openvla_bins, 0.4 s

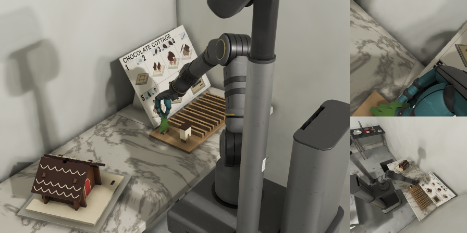R -44 -7 1614, -3 89 46, -79 -31 53, 4, tips 12 30 104, 18 46 105, 4 47 106. Base. Camera 946, -3 -85 -53

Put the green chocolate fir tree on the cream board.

126 117 117 128 128 128 0 128 128 128 128 128 128 128 128 128 128 128 128
